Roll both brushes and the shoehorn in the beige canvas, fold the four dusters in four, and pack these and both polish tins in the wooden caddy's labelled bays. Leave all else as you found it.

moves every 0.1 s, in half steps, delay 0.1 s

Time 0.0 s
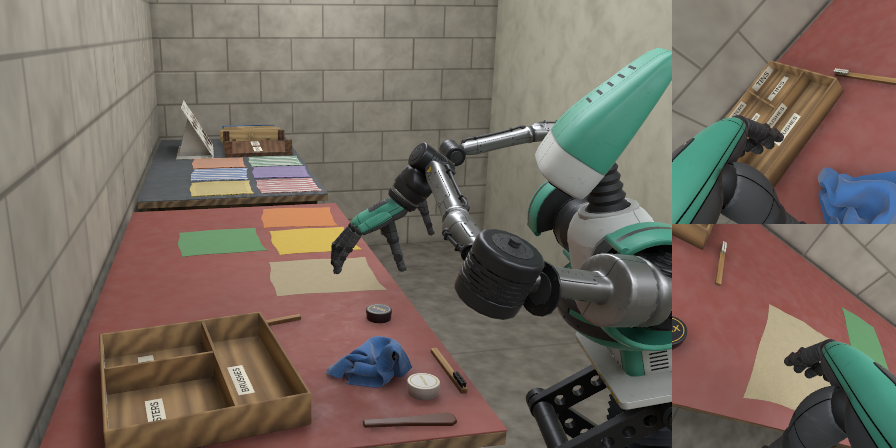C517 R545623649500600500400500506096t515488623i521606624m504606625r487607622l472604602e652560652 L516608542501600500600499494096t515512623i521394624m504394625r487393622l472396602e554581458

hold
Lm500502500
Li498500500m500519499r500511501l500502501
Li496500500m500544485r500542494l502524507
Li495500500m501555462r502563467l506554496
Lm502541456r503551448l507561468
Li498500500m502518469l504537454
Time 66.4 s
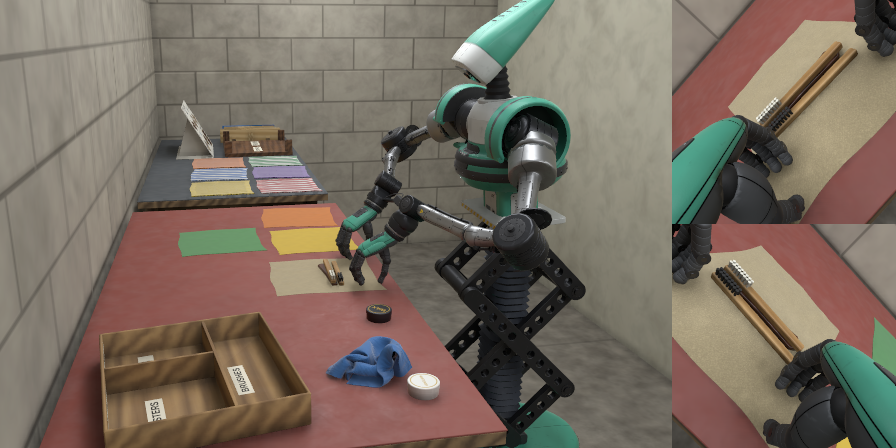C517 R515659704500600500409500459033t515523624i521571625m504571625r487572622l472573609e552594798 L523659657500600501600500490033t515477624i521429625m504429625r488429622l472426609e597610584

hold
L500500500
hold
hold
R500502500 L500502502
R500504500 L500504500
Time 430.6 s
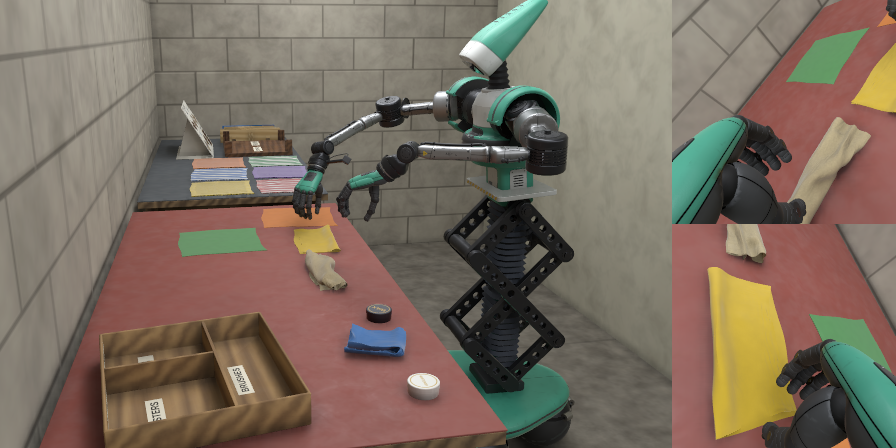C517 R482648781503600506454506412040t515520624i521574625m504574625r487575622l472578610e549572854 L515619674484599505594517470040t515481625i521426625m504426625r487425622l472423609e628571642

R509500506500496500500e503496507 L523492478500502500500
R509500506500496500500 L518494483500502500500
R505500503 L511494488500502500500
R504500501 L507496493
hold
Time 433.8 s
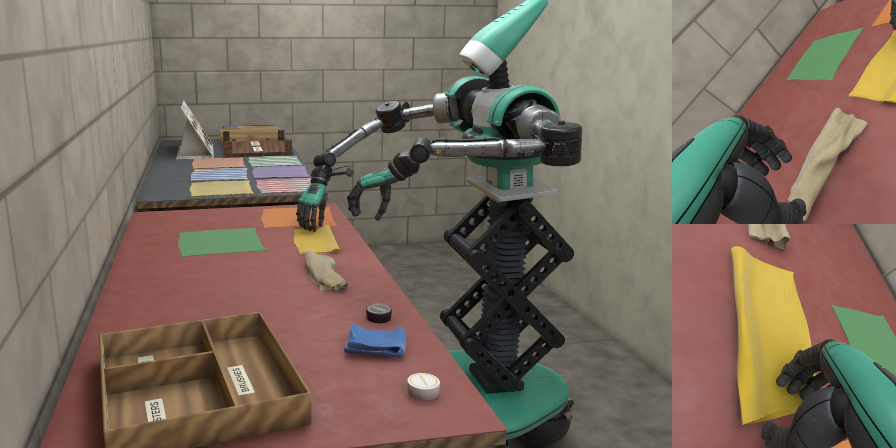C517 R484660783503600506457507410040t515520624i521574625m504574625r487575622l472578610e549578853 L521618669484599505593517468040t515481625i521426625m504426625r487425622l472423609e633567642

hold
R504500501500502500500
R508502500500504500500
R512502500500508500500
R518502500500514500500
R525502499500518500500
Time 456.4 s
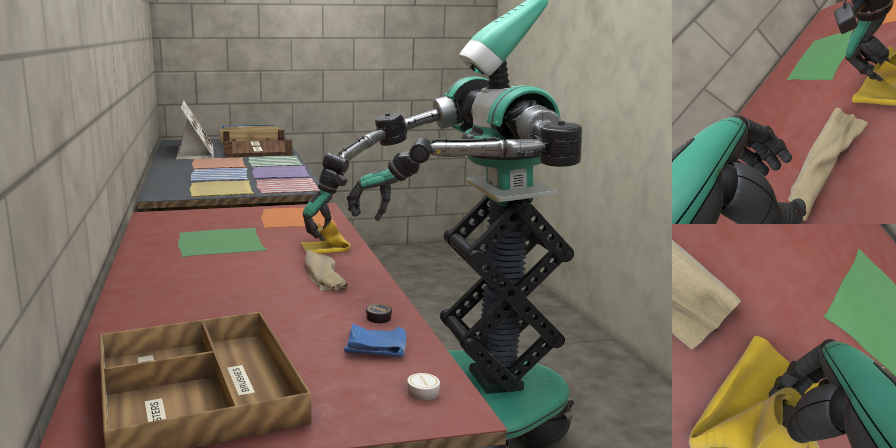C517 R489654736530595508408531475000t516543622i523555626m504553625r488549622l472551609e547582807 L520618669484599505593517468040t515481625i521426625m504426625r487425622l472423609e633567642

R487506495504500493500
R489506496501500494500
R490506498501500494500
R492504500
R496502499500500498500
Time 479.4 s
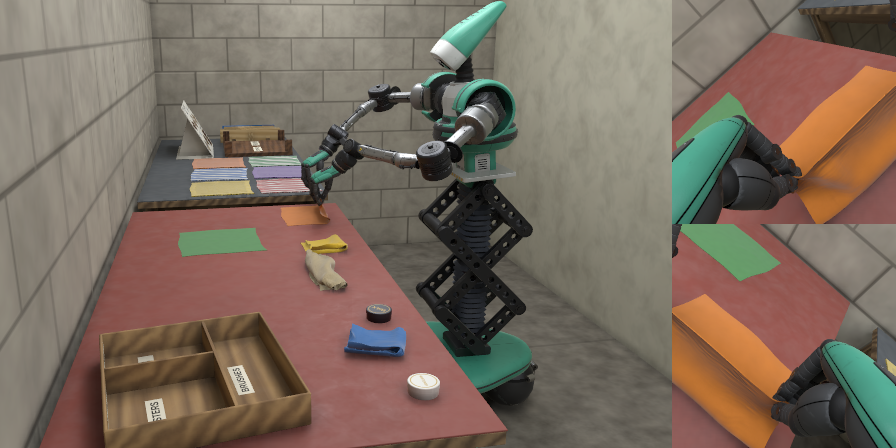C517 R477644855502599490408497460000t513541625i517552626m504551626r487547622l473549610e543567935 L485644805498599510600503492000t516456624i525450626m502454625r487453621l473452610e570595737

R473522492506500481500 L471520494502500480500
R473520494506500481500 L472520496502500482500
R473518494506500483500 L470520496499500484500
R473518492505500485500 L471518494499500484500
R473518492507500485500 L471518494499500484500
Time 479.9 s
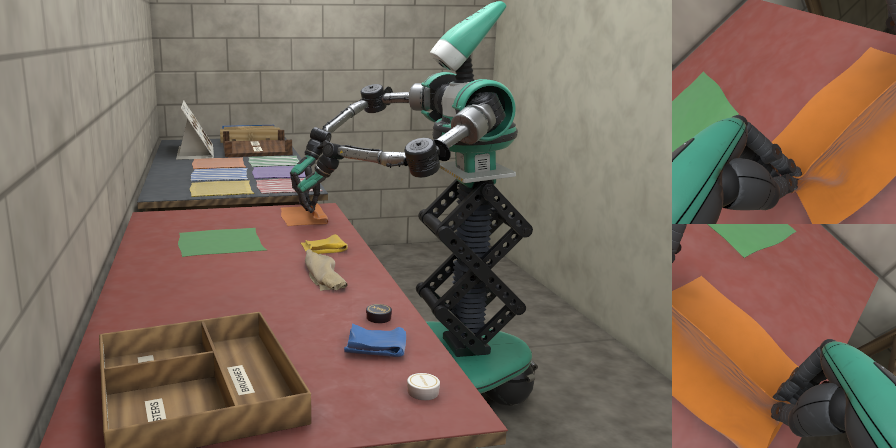C517 R470650854519598495410516461000t513541625i517552626m504551626r487547622l473549610e536569923 L478650804516598511598484492000t516455624i525450626m502454625r487453621l473452610e562594746

R473516494507500485500 L473516494499498484500
R476514495505500485500 L476514495499498485500
R480512496504500489500 L480512496498500487500
R484510497506500493500 L482510496500500490500
R484508497504500493500 L482508496500500492500
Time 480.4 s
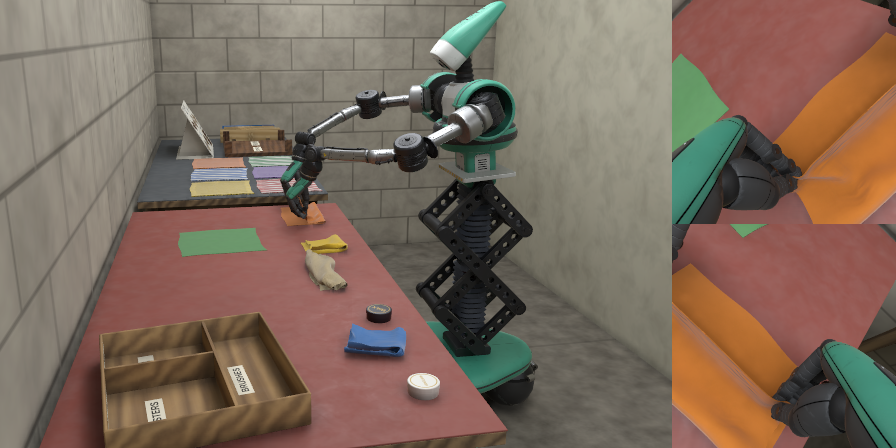C517 R464654852532595500413530462000t513541625i517552626m504551626r487547622l473549610e532573911 L472654803530595510595470492000t516455624i525450626m502454625r487453621l473452610e556592758

R484508497504500493500 L484508497497500493500
R487508495504500493500 L486506499497500493500
R489506496503500495500 L488506498499500494500
R492506498503500496500 L492504498501500496500
R496502499 L496502499500500498500
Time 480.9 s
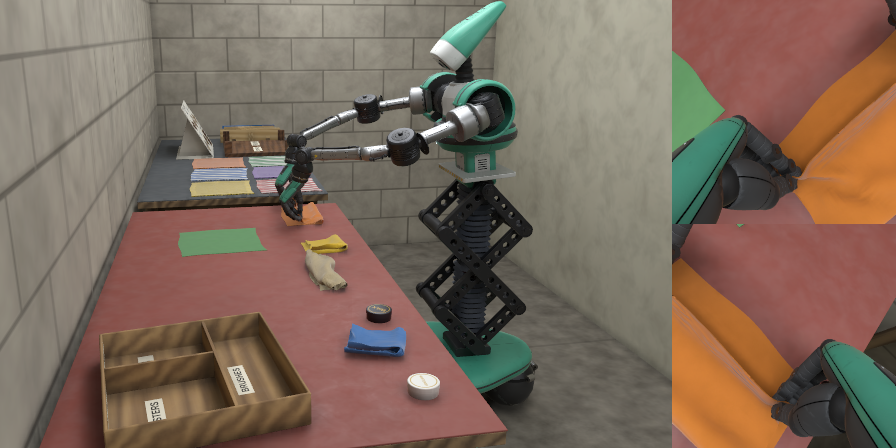C517 R460656852538592503415537463000t513541625i517552626m504551626r487547622l473549610e530577902 L468656802537592510593464492000t516455624i525449626m502454625r487453621l473452610e552589767

R498500500500500498500 L498500500498500498500
R500498500
hold
hold
hold
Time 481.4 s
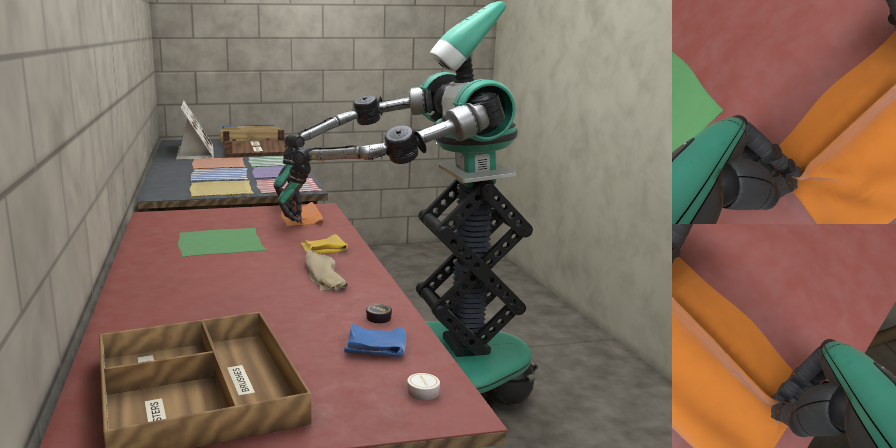C517 R460656851539592503415538463000t513541625i517552626m504551626r487547622l473549610e530577901 L468656802538592509592462492000t516455624i525449626m502454625r487453621l473452610e551589769

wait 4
R496498499 L498500500
R494498499 L494500499
R494500499 L492498498
R494500499 L494498499
R494500499 L494500499
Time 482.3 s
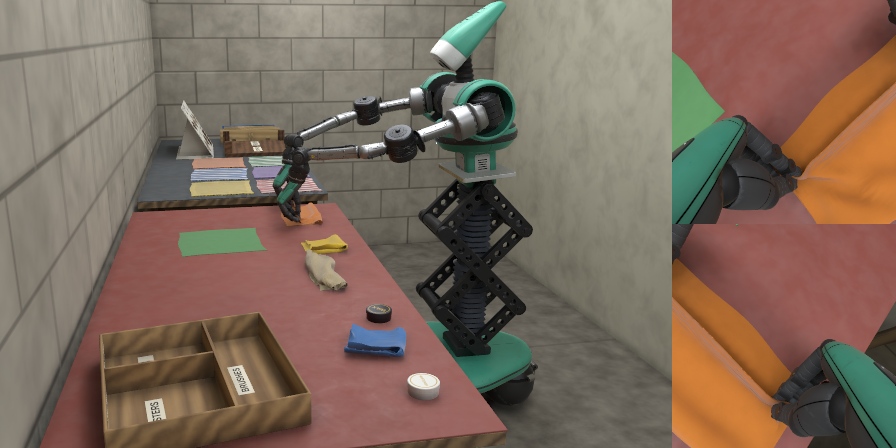C517 R459656851539592503415538463000t513541625i517552626m504551626r487547622l473549610e530577899 L466656802538592509592462492000t516455624i525449626m502454625r487453621l473452610e551588771

R494500499500500502500t505528487 L494500499500500502500t502476488l500499500
R494500499498500508500t504520491i502488495m501495496r500503500l499502500 L496500501500500508500t501484493i495511496m502503498r500497501l499496500
R496500499497500516500t503510497i503494498m500498498r500505500l499504500e502488529 L496500499499500516500t500493497i496506498m501500499l500496500
R498498498494500517500t502495499i502506499m500507499r501506498l500509500 L496500499498500518500t500507500i498496499m501491500r500492500l500492500
R496496497494500517500t501499500i502501499m500502499r500505500l500505500 L496498499500500518500t500503501i499499500m500496500r500497500l500497500
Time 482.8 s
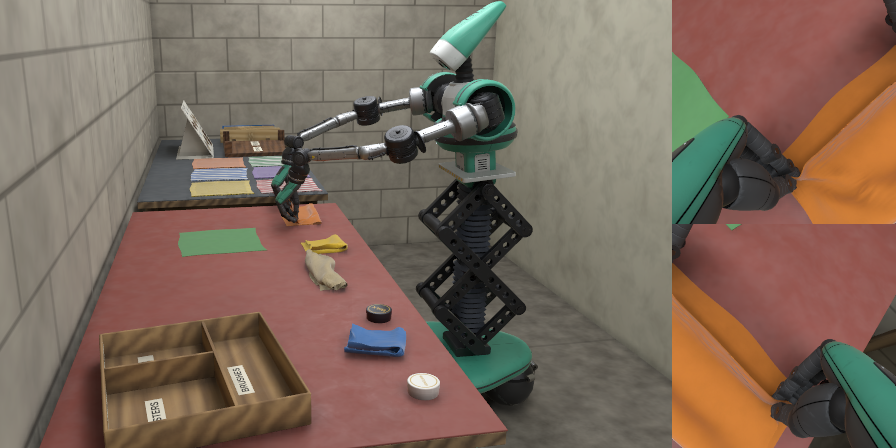C517 R457656851532595502413530462000t514541625i520553626m504552626r487550622l472552609e530576903 L464656802531595509595470492000t515455624i522448626m503452625r487451622l472448610e553590766

R496500499494500519500t501493500i501507499m500507500r500509500l500507500 L498500502500500518500t500509501i499495498m501491500r500493500l500495500e515510458
R496500499494500519500t500496500i501504500m500503500r500506501l500504500 L496498501500500520500t500505500i499497498m501496500r500497500
R494498499492500517500t500492500i500508500m500508500r500509500l500507500 L494498501500500518500t501510499i499491498m501492500r500492500l499492500
R495496497492500517500t500498500i500502500m500502500r500503500l500503500 L494498499500500518500t500502500i500497501m500498500r500497500l500497500
R495498497494502519500t500493500i500506500m500506500r500507500l500507500 L496498499500500518500t500505500i500494501m500494500r500493500l500493500
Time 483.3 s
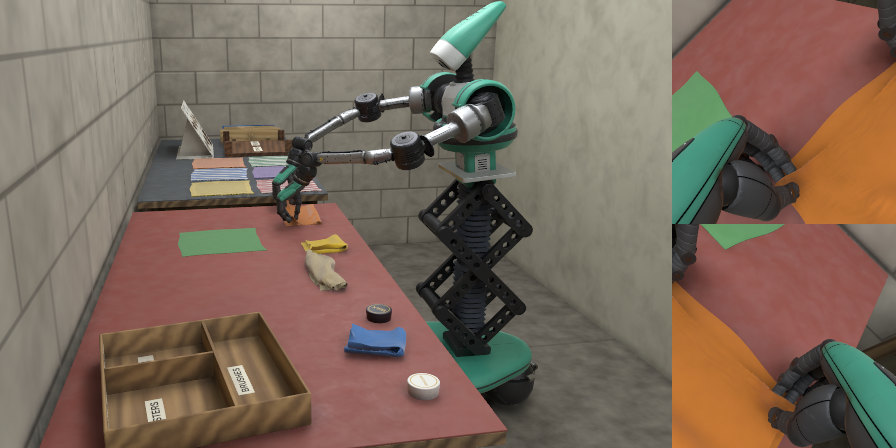C517 R455656850516599496409513461013t515533624i521561625m504561625r488561621l472562609e532575911 L462656802513599509599487492011t515466624i521441624m504441625r487441622l472439610e556593757

R495498497494500517500t500497500i500502500m500502500r500503500l500503500 L494496499498502518500t500503500r500495500
R494498499495500513500t500492500i500508500m500508500r500507500l500508500 L492496500499502514500t500509500i500491500m500490500r500490500l501492500
R492500498496500507500t500498500i500502500m500502500r500502500l500502500e500494500 L492500500500500510500t500502500i500498500m500498500r500498500l500498500
R491500496499500504500t500493500i500507500m500507500r500506500l500507500e498496491 L490502500t500506500i500495500m500494500r500495500l500494500
R489498496t500490500i500510500m500510500r500510500l501510500 L488500500t500509500i500491500m500491500r500491500l500490500
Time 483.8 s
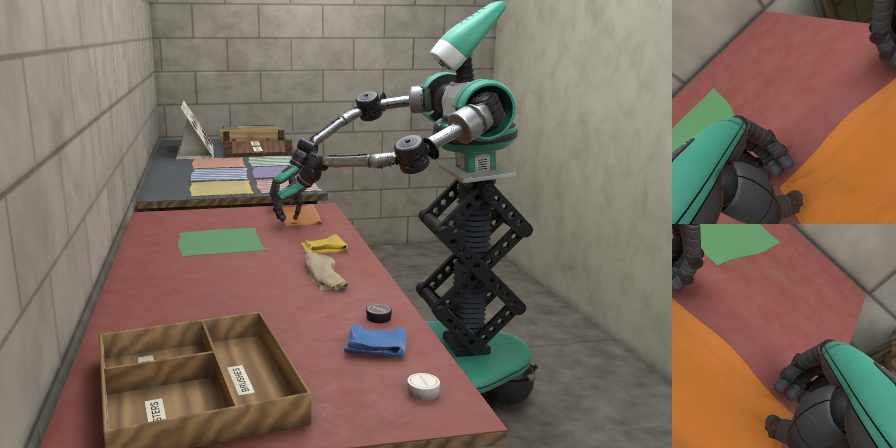C517 R452656849503600492408500461025t515527624i521567625m504567625r488567621l472569610e532574912 L460656802500600509600500492024t515472624i521434625m504434625r487433622l472432610e558594755

R488502498 L486500499t500511500i500490500m500490500r500489500l500489500
R486500499 L486500497r500493500
R484498497 L484498497i500497500
R483496494 L482496498t500501500m500499500
R482492496 L484492497
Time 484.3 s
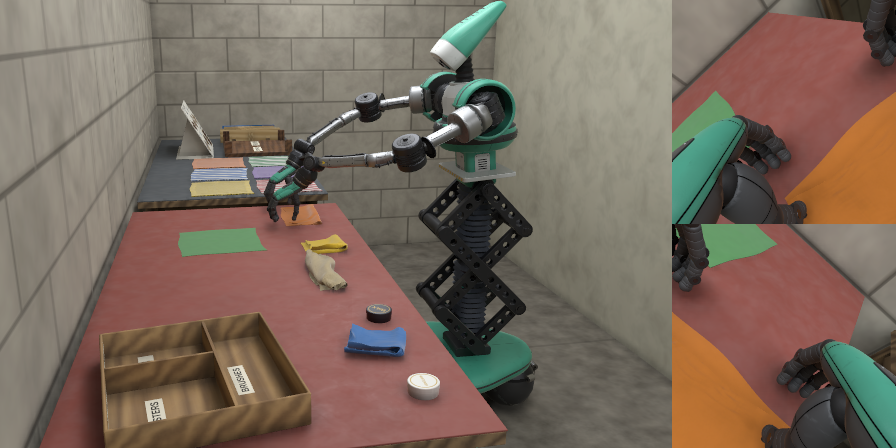C517 R448656848503600492408500461045t515517624i521577625m504577625r488577622l473579610e531576908 L456656801500600509600500492045t515483624i521424625m504424625r487423622l472421610e556593760

R486490499t500502500i500498500m500497500r500497500l500499500 L486488497t500497500i500502500m500502500r500502500l500501500
R492486500t501505500i500499500m500499500l500498500 L491484496t501493499m500501500l500502500
R495484503t501513498i499495499m500497499r500498500 L497480495t500498500m500502500l500500499
R497478505t500502500i500499500m500499500 L501472494t500494499i500503500m500502500l500501500
R497472505t500497500 L501466494t500502500i500501500m500501500l500501500
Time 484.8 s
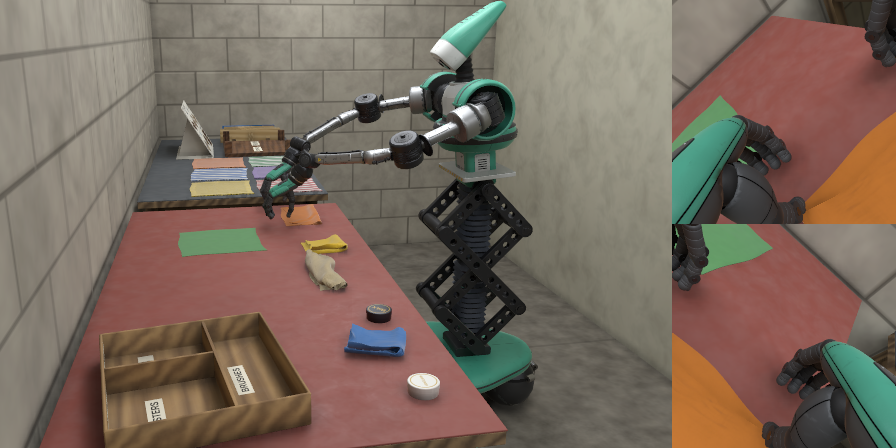C517 R446653848503600493408500461034t515525624i521574625m504575625r488575622l473577610e531575908 L453652801500600509600500492039t515479624i521425625m504425625r487425622l472422609e555591760

R497468505i500501501 L500470492
R500468508 L500478492500502500500t500503501
R506470511498498502500 L502488492498514500500
R509472514497496504500 L504496493498526500500
R517472518497494505500e510478539 L506500491496530499500
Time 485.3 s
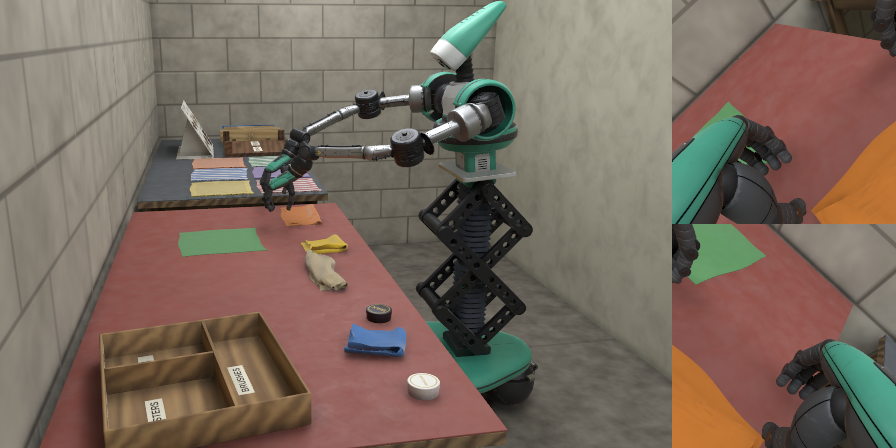C517 R446645851502600492408499460040t515519624i521575625m504574625r488575622l473577610e532571913 L453647798501600508599500485040t515481624i521426625m504426625r487425622l472423609e555589757

R525474519497494504500 L508500491496530499500
R532474525499496504500 L510498490496530499500
R537474528499496504500 L514500491498528500500
R541472531497496504500 L517500489498526500500
R545474532498496502500 L519500488496526499500
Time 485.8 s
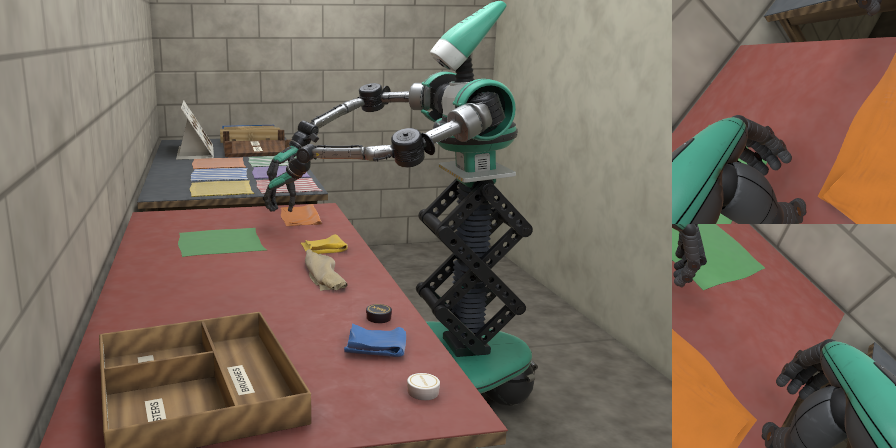C517 R453638857498599490410494456040t515519624i521575625m504574625r488575622l473577610e538566927 L456647796503600504591499458040t515480625i521426625m504426625r487425622l472423609e556589755

R546474534500496502500 L519498488496526501500
R546474534500496502500 L521500488498524500500
R546476534498496502500e539484549 L521500486498522500500
R546478534498496502500 L524500484498522500500
R544478533 L525500487498520500500
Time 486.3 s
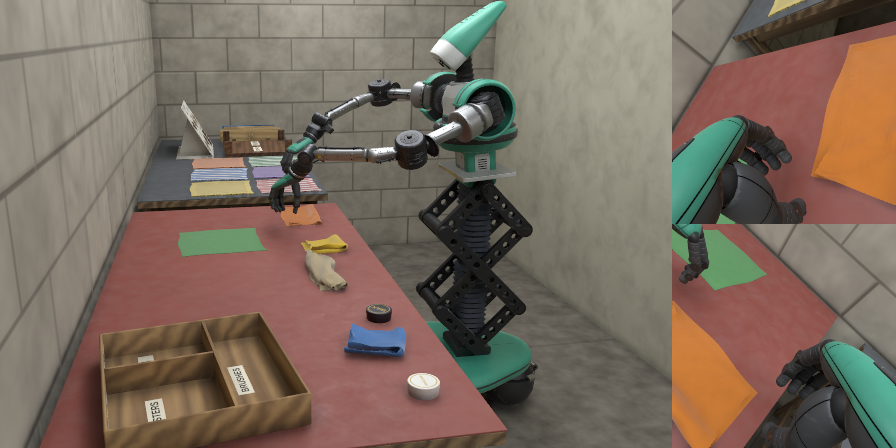C517 R466631866496599488412490453040t515519624i521575625m504574625r488575622l473577610e549562942 L461647792503600500579498438040t515480625i521426625m504426625r487425622l472423609e558590751

R540480533500496502500 L525500487498520500500e509498477
R538480534 L525500487496518499500
R539480537500498502500 L525500487496518499500
R541478539 L527500487498518498500
R543480541500498502500 L527500487500516498500
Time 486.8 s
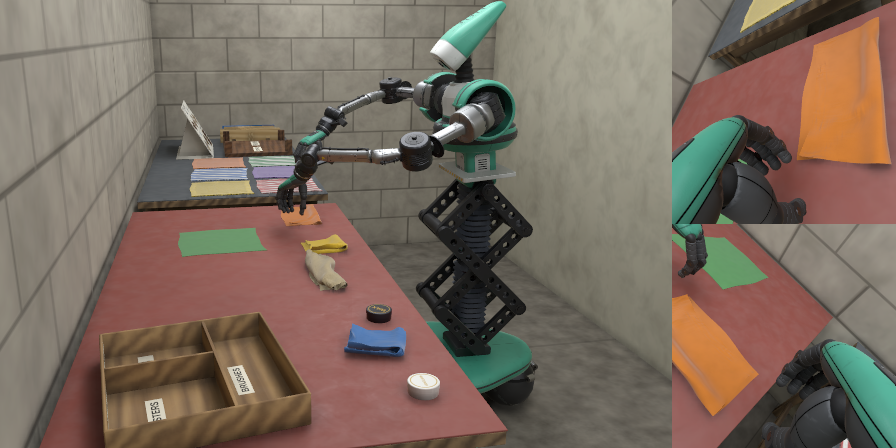C517 R477625876493599487414488451040t515519624i521575625m504574625r488575622l473577610e562562952 L468647788503600497566496425040t515480625i521426625m504426625r487425622l472423609e561591745

R545480542500498502500 L527500487498514500500
R546480544500500502500 L527500487498512500500
R546480544500500502500 L525500487498512500500
R544480546502498502500 L525500489498512500500
R544480546502498502500 L522500490500510500500
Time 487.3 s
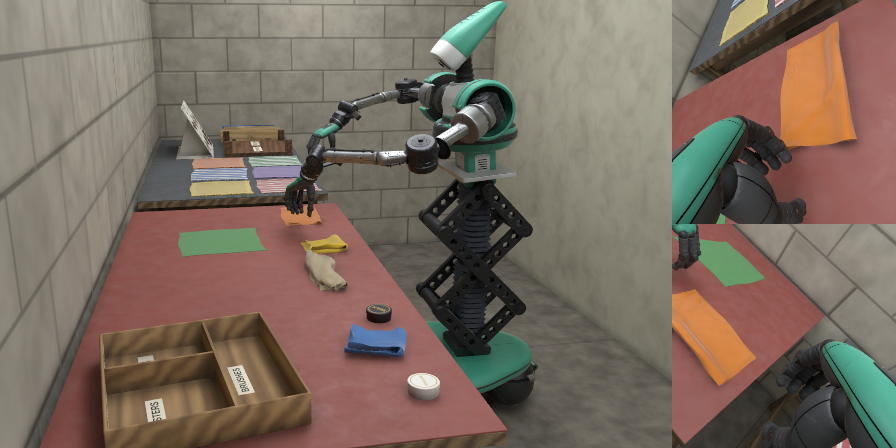C517 R489620887491599487414485451040t515519624i521575625m504574625r488575622l473577610e580564961 L475647784503600495556494417040t515480625i521426625m504426625r487425622l472423609e565591740

R542482543500498502500 L520500490500510500500
R541484541 L520500490498508500500
R539484539 L520500492498508498500
R536486536500498502500 L516500491500506498500
R530488533e551514500 L513500495500506500500
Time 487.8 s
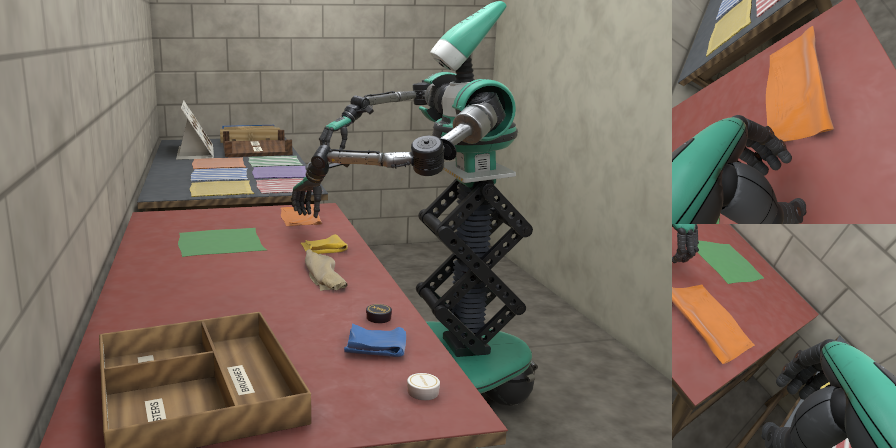C517 R500615899489598487415484450040t515519624i521575625m504574625r488575622l473577610e598567964 L481647782503600494549494413040t515480625i521426625m504426625r487425622l472423609e569592736

R525490526e543514501 L511500496
R520492520500500500500e533514499 L509500496500502500500
R513496515e522504500 L507500497500502500500
R508498510e513504498 L504500499
R503498505500500500500 L502500498
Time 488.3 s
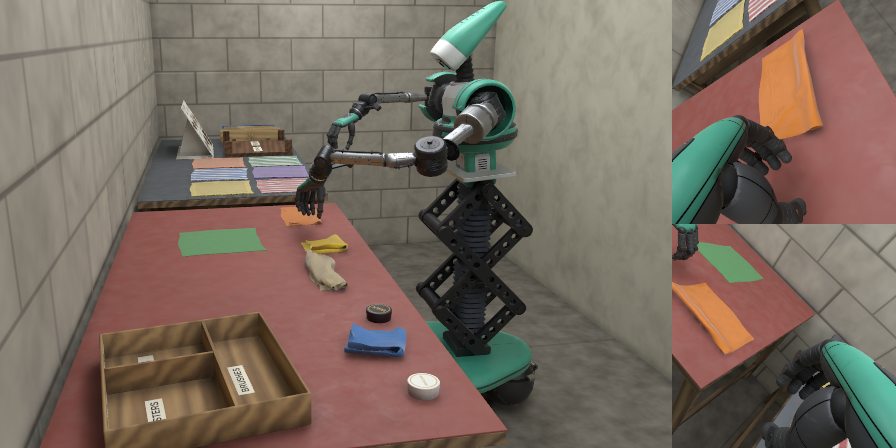C517 R506613905488598487416483449040t515519624i521575625m504574625r488575622l473577610e606570964 L483648781502600494546494412040t515480625i521426625m504426625r487425622l472423609e570592735

hold
hold
hold
B501496500
B503485500
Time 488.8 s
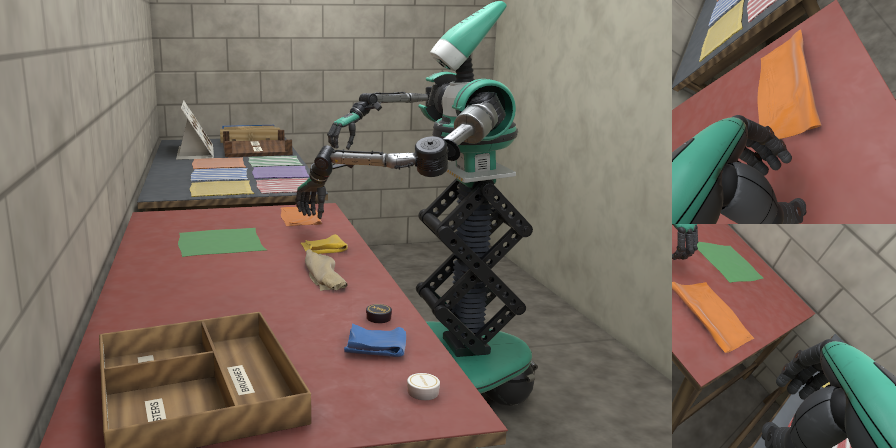C517 R506612905488598487416483449040t515519624i521575625m504574625r488575622l473577610e606570964 L484648781503600494546494412040t515480625i521426625m504426625r487425622l472423609e570592735

B505471500
B507460501
B507457501
B506463500
B504476500
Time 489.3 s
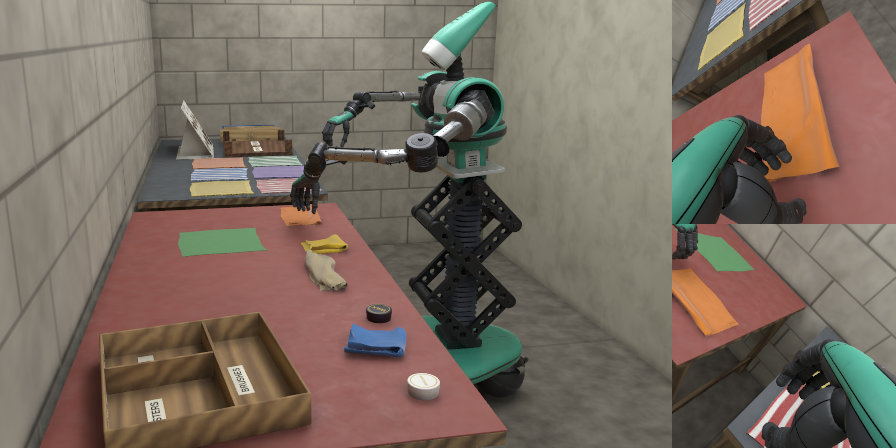C517 R499613925488598486416482449040t515519624i521575625m504574625r488575622l473577610e600570982 L477648801503600493546493412040t515480625i521426625m504426625r487425622l472423609e564592754

hold
hold
hold
hold
R498502508
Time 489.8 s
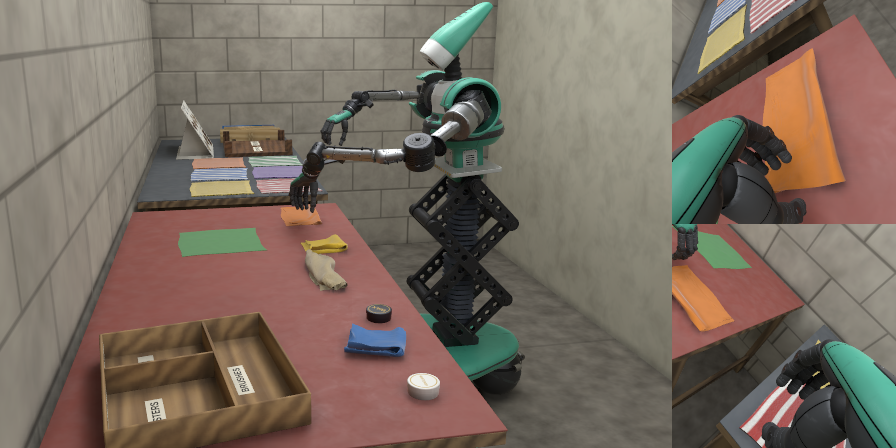C517 R499612925488598487416483449040t515519624i521575625m504574625r488575622l473577610e599570984 L477648800503600494547494412040t515480625i521426625m504426625r487425622l472423609e563592755

hold
hold
hold
hold
hold
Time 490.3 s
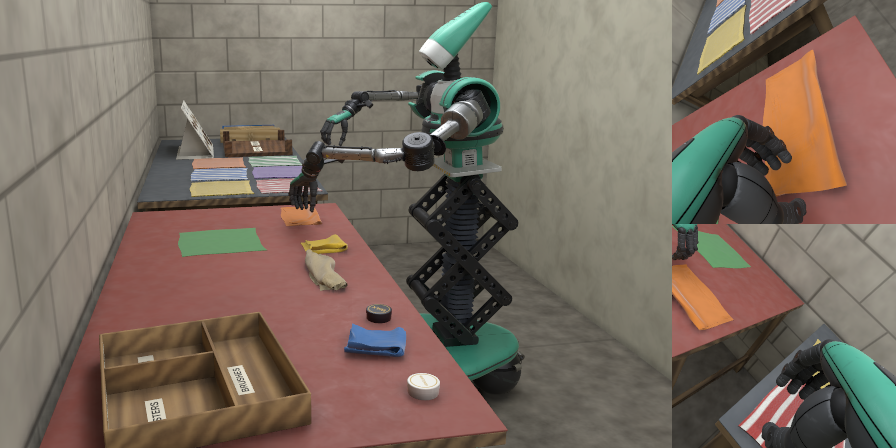C517 R499612925488598487416483449040t515519624i521575625m504574625r488575622l473577610e599570984 L476648801503600494546494412040t515480625i521426625m504426625r487425622l472423609e563592756

L500504502
L500508502
L498516500
L498520500
L496524499
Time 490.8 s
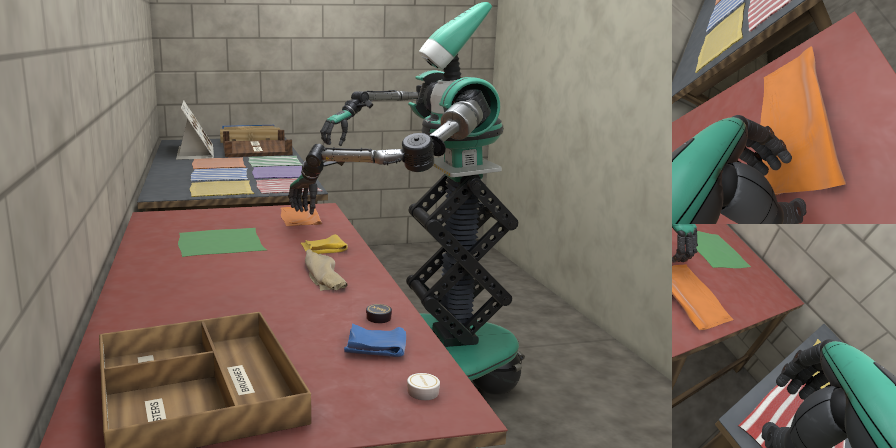C517 R499613926488598487416482449040t515519624i521575625m504574625r488575622l473577610e599570984 L476651801503600494546493412040t515480625i521426625m504426625r487425622l472423609e563593757

L496526499
L496526499
L498522500500502500500
L498516500
L498510500
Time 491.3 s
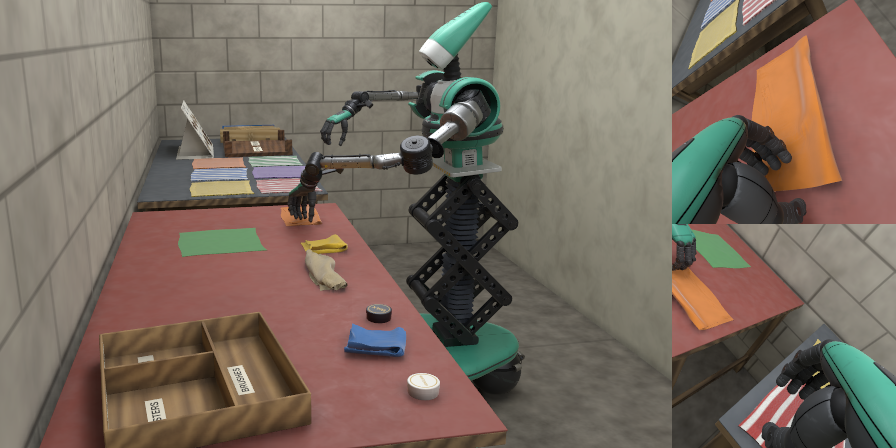C517 R499613926488598487416482449040t515519624i521575625m504574625r488575622l473577610e599570984 L475657801503600494546494411040t515480625i521426625m504426625r487425622l472423609e562595759

L500506500
L500502500
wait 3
L500500500
L500502500
L500504500
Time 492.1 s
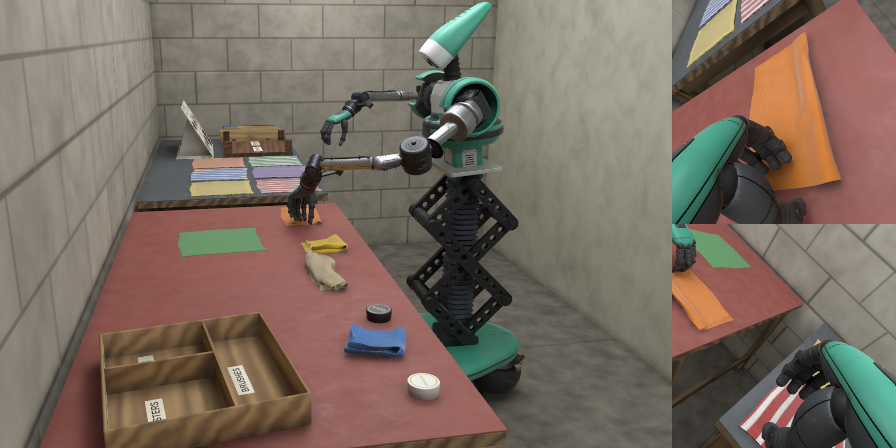C517 R499613926488598487416482449040t515519624i521575625m504574625r488575622l473577610e599570984 L475658801503600494546494411040t515480625i521426625m504426625r487425622l472423609e562596760

L500504500
L500504500
L502504500
hold
L500504498
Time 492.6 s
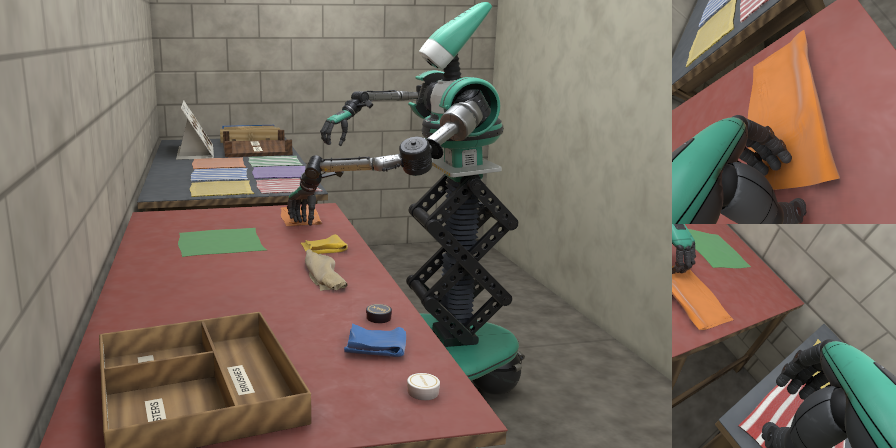C517 R499613926488598487416482449040t515519624i521575625m504574625r488575622l473577610e599570984 L475659801503600494546494411039t515480625i521426625m504426625r487425622l472423609e562596760

hold
Li500499501
hold
L500504500498500498500m500499501
hold
Li500498500
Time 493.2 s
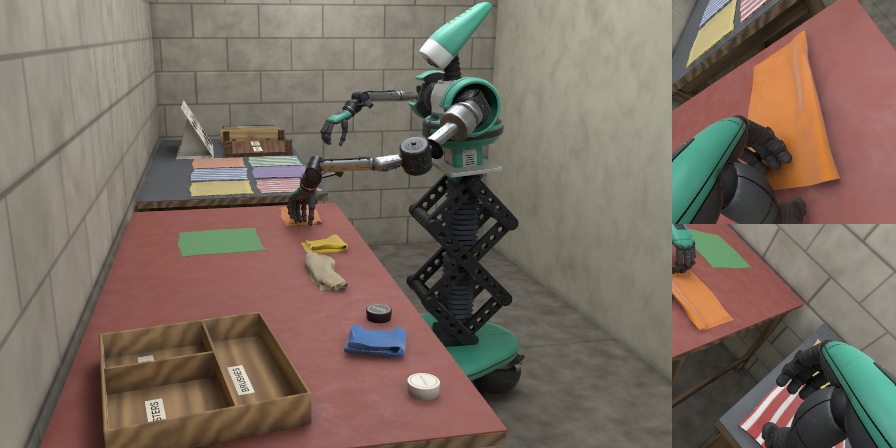C517 R499613926488598487416482449040t515519624i521575625m504574625r488575622l473577610e599570984 L475659801503600494546494411039t515481625i521427626m504426625r487425622l472423609e562596760

L502504498
Lm500499500
L504504501498496500500
L510504502498494500500i501498500
L518504504500488500500
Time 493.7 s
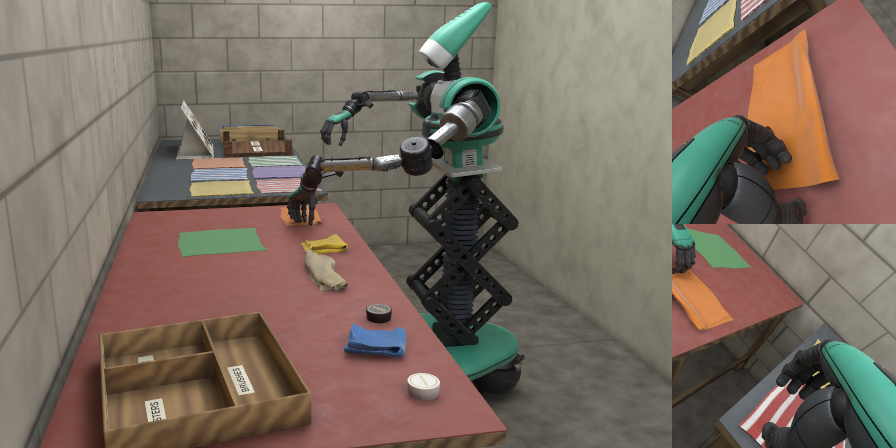C517 R499613926488598487416482449040t515519624i521575625m504574625r488575622l473577610e599570984 L476659801503600494548493412040t515481625i521426625m504425625r487425622l472423609e563596759

L525504507500484500500
L529504508498480498500
L531504508498478498500i500499500m500501500
L533504511500476500500
L534504513500476500500
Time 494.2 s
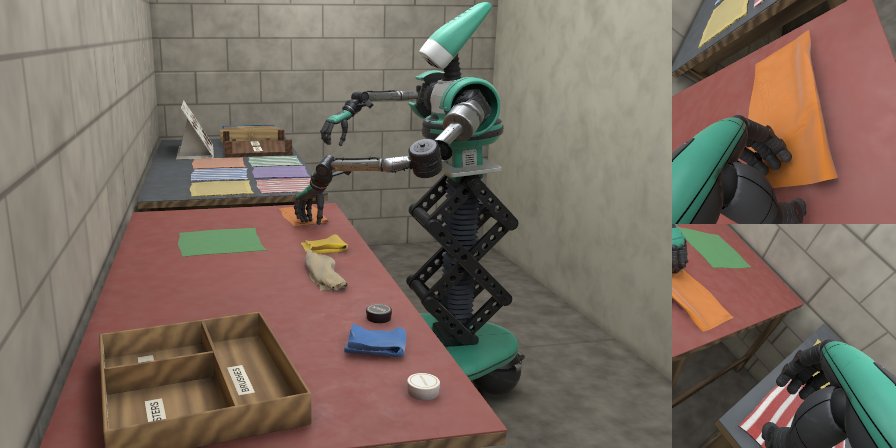C517 R499613926488598487416482449040t515519624i521575625m504574625r488575622l473577610e599570984 L483659804504600494564493423040t515481625i521425625m504425625r487425622l472423609e570597752

L532504515498476498500
L532504515498476498500
L531504517500476500500
L531506519500476500500i500500501
L532504523500474498500m499500500
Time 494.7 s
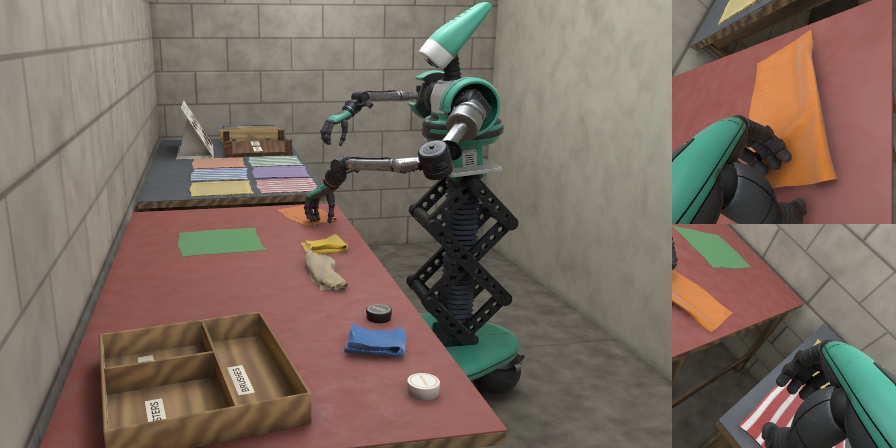C517 R499613926488598487416482449040t515519624i521575625m504574625r488575622l473577610e599570984 L491659808505600495579494439040t515481625i521425625m504426625r487425622l472423609e577598748

L532506523500472498500
L530506524498474498500
L529506526498474498500i501500500m501500500
L529506528500472498500m501500500
L529506530500472498500i501500499
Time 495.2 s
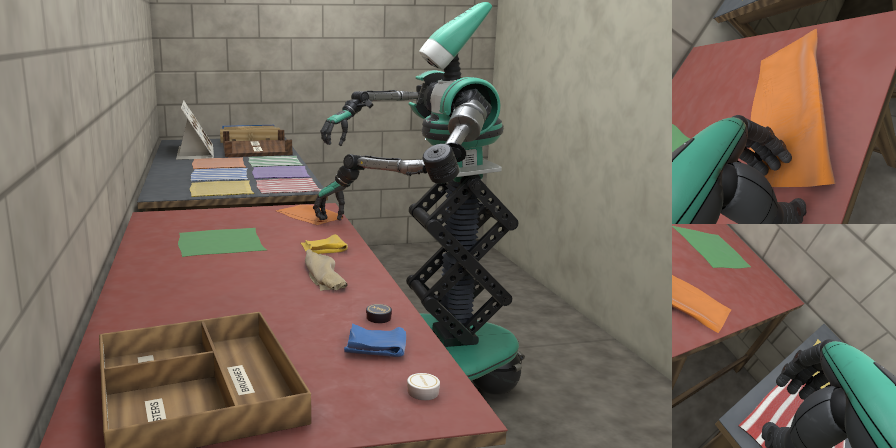C517 R499613926488598487416482449040t515519624i521575625m504574625r488575622l473577610e599570984 L498659815506600497592494462040t515481625i521426626m504426625r487425622l472423609e580601748

L527504530498472498500
L524504531498472498500
L520504533500472500500
L520504533500472500500
L519504535500472498500i500499501
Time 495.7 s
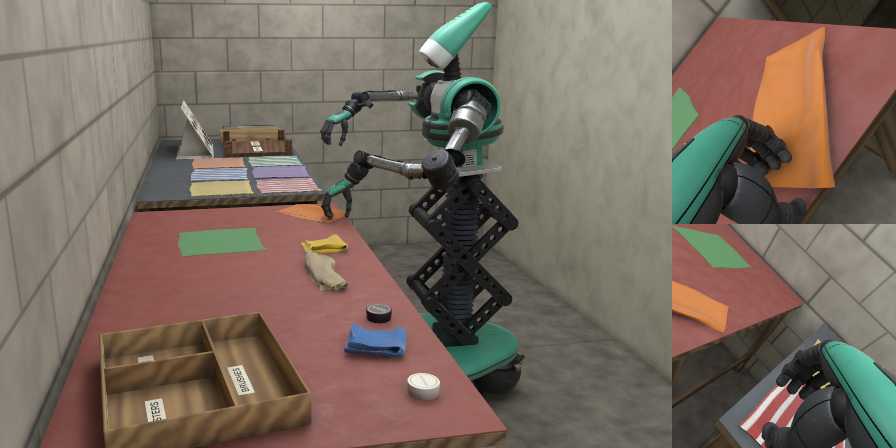C517 R499613926488598487416482449040t515519624i521575625m504574625r488575622l473577610e599570984 L504659823506600499599494487040t515481625i522426625m504426625r487425622l472423609e580607753

L518504534500472498500i499499501
L516504534498474498500
L513504535498474498500
L511506537500472500500
L509506537500472500500
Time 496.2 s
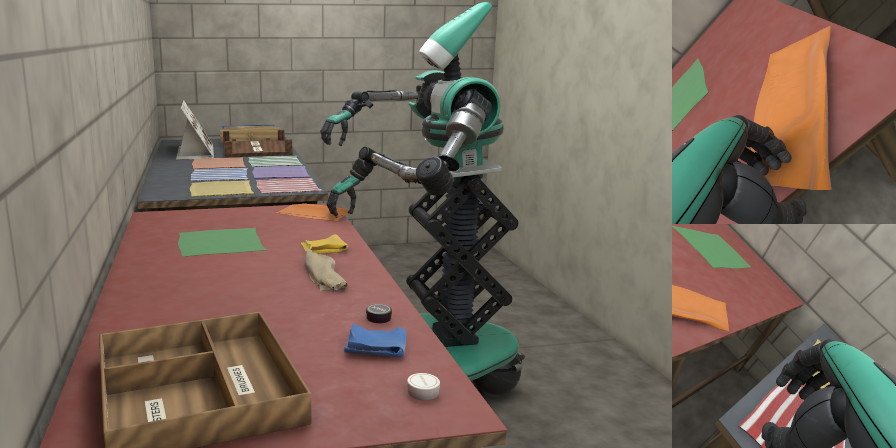C517 R499613926488598487416482449040t515519624i521575625m504574625r488575622l473577610e599570984 L507659832506600501599494512040t515481625i520426626m504425625r487425622l472423609e576613762

L509504535500474498500i501500500
L507504534500474498500
L505504534500476498500m499500501
L503504533498476498500
L502504531498476498500
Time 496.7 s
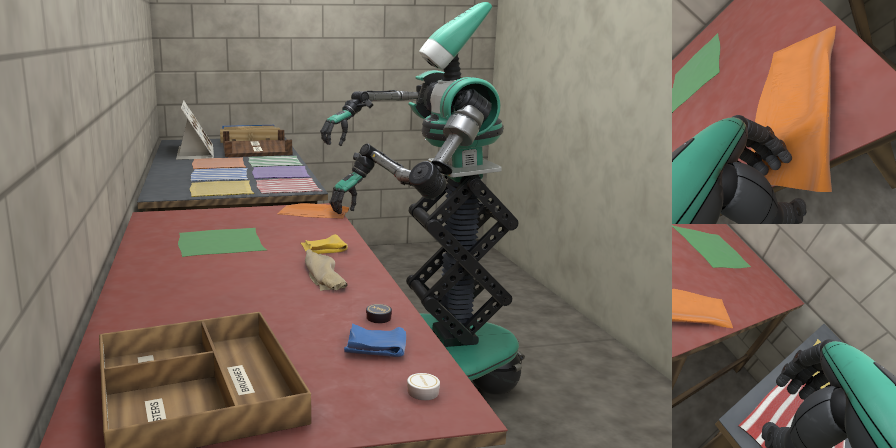C517 R499613926488598487416482449040t515519624i521575625m504574625r488575622l473577610e599570984 L509659841506600502593494535040t515481625i521426625m503425626r487425622l472423609e572619774

L501504533500476500500
L499504533500476500500m501500500
L498504530500476498500
L496504528500478498500
L497504526500482500500
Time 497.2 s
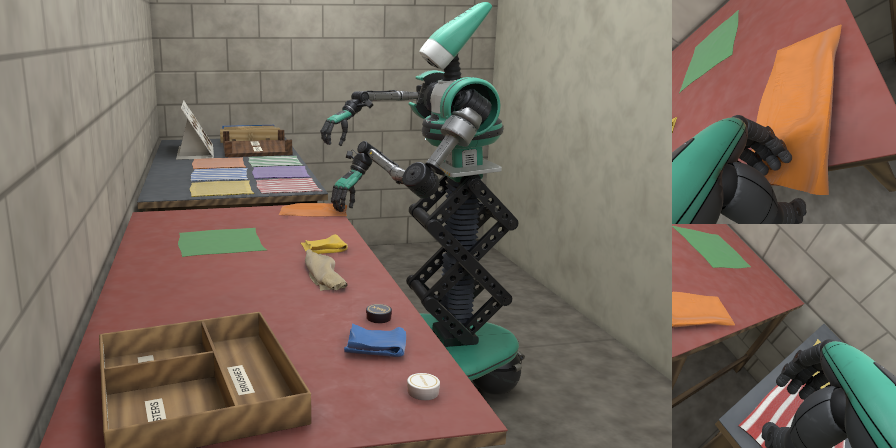C517 R499613926488598487416482449040t515519624i521575625m504574625r488575622l473577610e599570984 L508659849506600503583494555040t515481625i521426625m504426625r487425622l472423609e569621787

L498504518500488500500
L500502512500492498500
L499502506502496498500
hold
Li500499500
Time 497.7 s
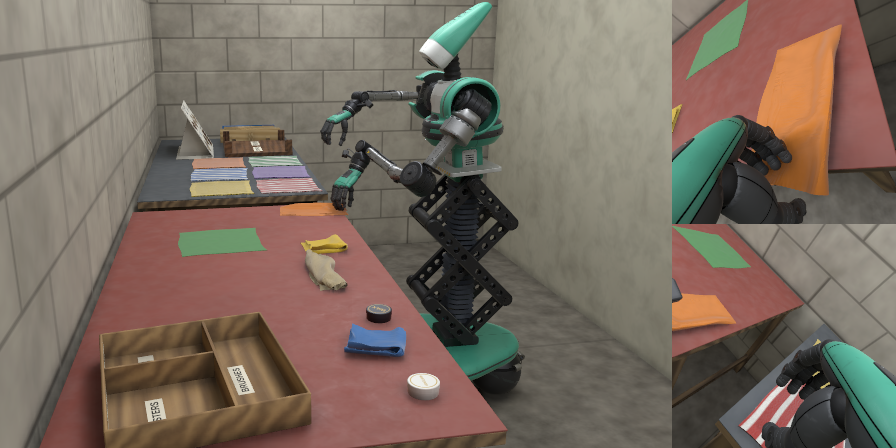C517 R499613926488598487416482449040t515519624i521575625m504574625r488575622l473577610e599570984 L508659852506600504579493560040t515481625i521426625m504426625r487425622l472423609e568621791

L500504500
L500502500500500500500t500502500i500496500m500497500r500498500l500498500
L504500501497504504500t500508500i500490500m500490500r500493500l501493500
L508498502496508509500t500509500i500487500m500488500r500492500l501494500
L508498502495510513500i500491500m501489500l500494500
L508496502495510515500i500499500m500496500
L510498500494512517500m500501500
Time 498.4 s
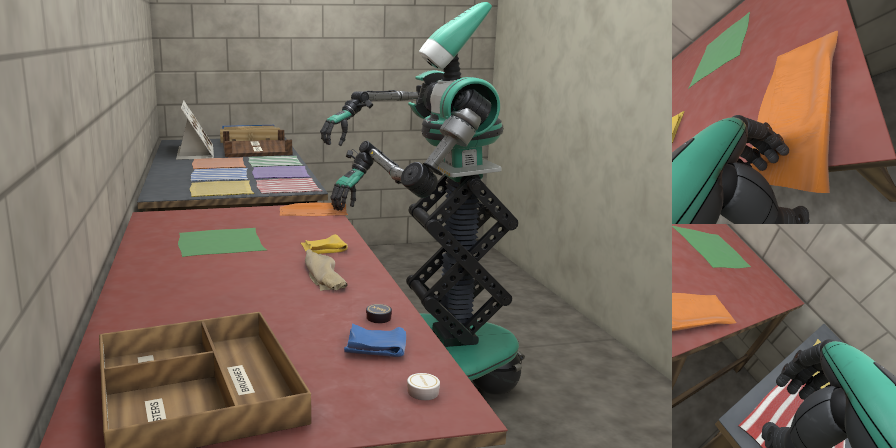C517 R499613926488598487416482449040t515519624i521575625m504574625r488575622l473577610e599570984 L509659852498600501583501556061t515489625i521414625m504413625r487417622l473415610e569622789

L508500500494514517500m500503500
L508502500494516519500i500501500m500503500
L507506495492516521500
L507508495492516521500
L505508495494518521500e504492470
